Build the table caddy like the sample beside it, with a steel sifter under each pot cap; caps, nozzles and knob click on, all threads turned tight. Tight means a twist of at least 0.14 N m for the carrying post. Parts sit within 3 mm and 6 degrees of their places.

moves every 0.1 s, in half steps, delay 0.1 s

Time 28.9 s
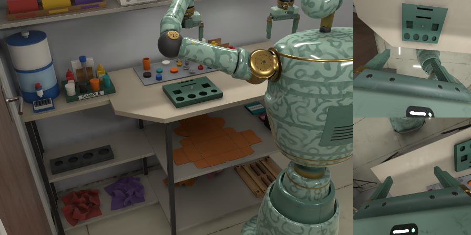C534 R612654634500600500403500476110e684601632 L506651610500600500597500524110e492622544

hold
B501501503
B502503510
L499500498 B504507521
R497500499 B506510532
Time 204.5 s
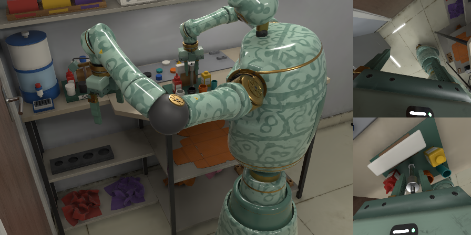C534 R511696630501600500599499517034e575634665 L447645473500600500539500592110e493614422

R500500500497394499500
R500500500496392500500
R502500499496392500500
R503498501498392501500
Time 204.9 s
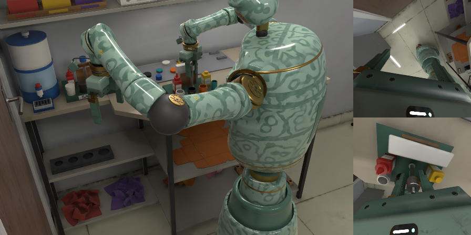C534 R511696630501600500558500581034e575637665 L447645473500600500539500592110e493614422

R500498500498394501500
R500500500497394499500
R500500500497392499500e496508498
R500500500497392499500
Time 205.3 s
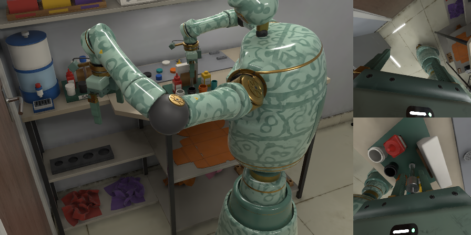C534 R511696630500600500485500599034e575640665 L447645473500600500539500592110e493614422

R502498499497392499500
R502500499497400499500
R500500500500436500500
R500500500500476500500
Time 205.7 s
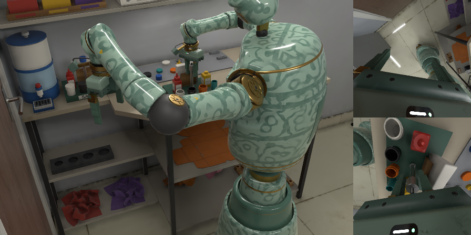C534 R511696630500600500423500564034e575643665 L447645473500600500539500592110e493614422

hold
R500498500500500500466
hold
hold
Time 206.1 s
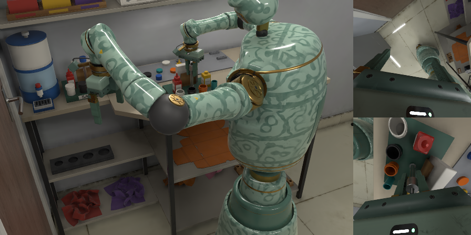C534 R511696630500600500420500560024e575643665 L447645473500600500539500592110e493614422

hold
R502500499500502500500
R502504499500516500500
R503510501500536500500
R503510501500566500500
R503510501502594499500
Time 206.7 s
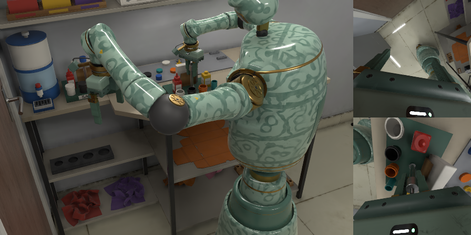C534 R511696630500600500428500569024e575643665 L447645473500600500539500592110e493614422

R502510499503610501500
R503510501503612501500
R502510499503612501500
R503510498504614500500
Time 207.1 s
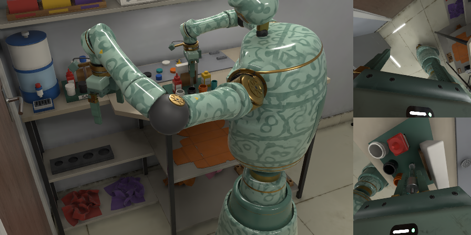C534 R511696630500600499492501600024e575640665 L447645473500600500539500592110e493614422

R503510498504614500500e494482499
R503510498504614500500
R503510498506612499500
R503510498506614499500
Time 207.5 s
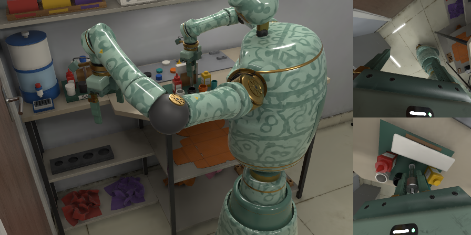C534 R511696630499600499566501575024e576637665 L447645473500600500539500592110e493614422

R502508499505616497500
R502506499504616495500
R501506502505614497500
R501504502504608495500
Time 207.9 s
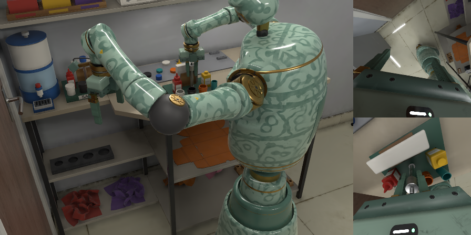C534 R511697630498600499600502505025e576634665 L447645473500600500539500592110e493614422

R504504502502570496500
R503504501500530496500
R502504499
hold
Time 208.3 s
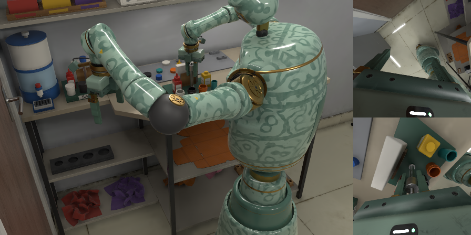C534 R511697630499600500590501457024e575633665 L447645473500600500539500592110e493614422

R502504499501504497516
hold
hold
hold
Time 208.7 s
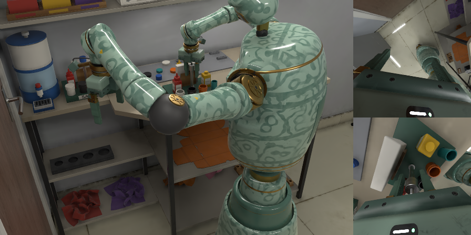C534 R511697630499600500590501455040e575633665 L447645473500600500539500592110e493614422

hold
R500498500500494500500
R500496500500488500500
R502480499
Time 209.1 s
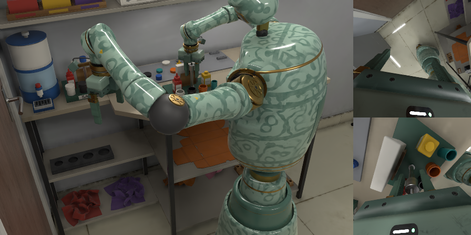C534 R511697630500600500590500456040e575633665 L447645473500600500539500592110e493614422

R502458499
R500430500
R499412506500498500500
R494422532503494498500
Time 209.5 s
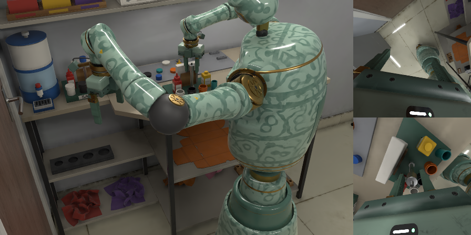C534 R511689630500600501591500460040e575629665 L447645473500600500539500592110e493614422

R489450563507488496500e503476498
R485492587509482495500e502494499
R483522599511480495500e501514502
R484538604514480496500
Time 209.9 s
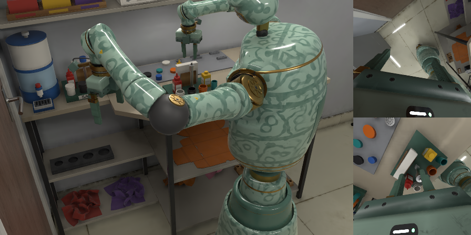C534 R509678641502600505594500467040e577624664 L447645473500600500539500592110e493614422

R484542604514480496500
R483544602514478496500
R483546602515478498500
R483546599516480499500
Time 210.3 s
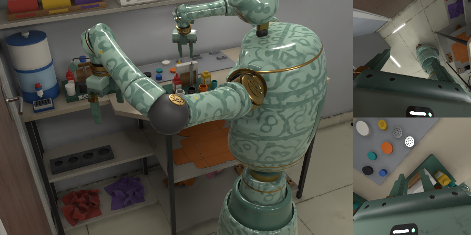C534 R505686663503599514598499482040e575630665 L447645473500600500539500592110e493614422

R482546600514480501500
R482546600514478501500
R482544600514478501500
R481544599514480501500
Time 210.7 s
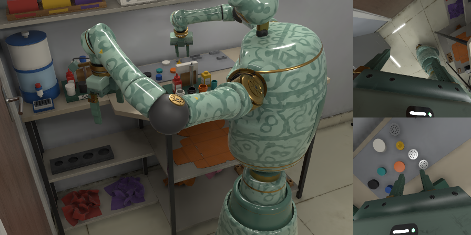C534 R501696684501597524600500496040e572636664 L447645473500600500539500592110e493614422

R482542593514482501500
R486540569511486503500
R491532543508490502500
R496520521
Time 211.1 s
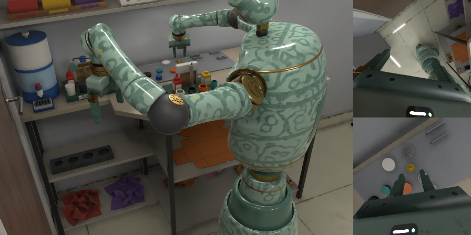C534 R497705702498595532600499508040e567642662 L447645473500600500539500592110e493614422

hold
hold
hold
R500512500
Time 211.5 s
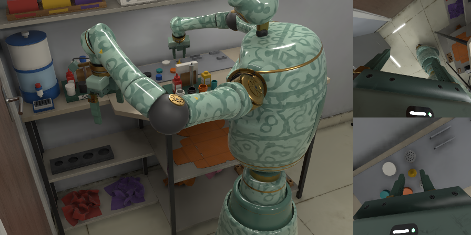C534 R496707705497594534599499511040e566644662 L447645473500600500539500592110e493614422

R500526500
R500538500e495510496
R500542500501498502500
R500536500
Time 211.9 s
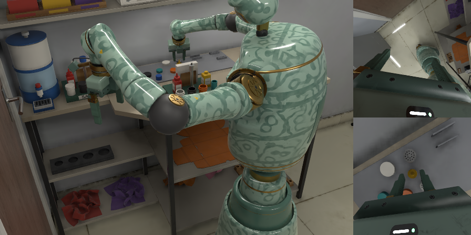C534 R496712705497594534599499511040e565645661 L447645473500600500539500592110e493614422

R503526501
R502514499
R502508499
hold
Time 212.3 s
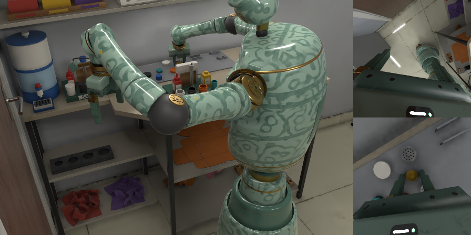C534 R496718705496594534599500511040e564648661 L447645473500600500539500592110e493614422

hold
R500498500500500500460
hold
hold
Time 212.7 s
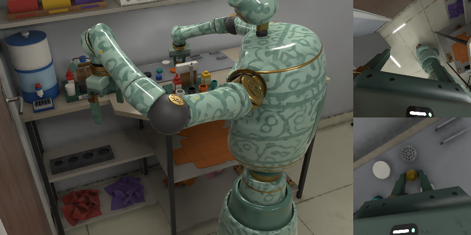C534 R496718705496594534599500511027e564648661 L447645473500600500539500592110e493614422

hold
R502496499
R504480495500502500500
R508460486500504500500
R519446458500510500500
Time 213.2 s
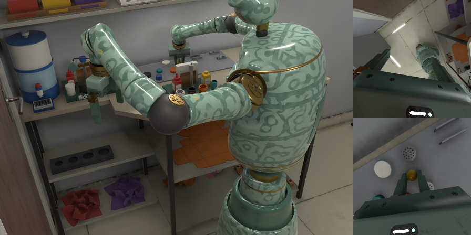C534 R496716704496594534599500511027e565647661 L447645473500600500539500592110e493614422

R530440430500514500500
R537440414499518498500
R539442410499520498500
R540442408499520498500
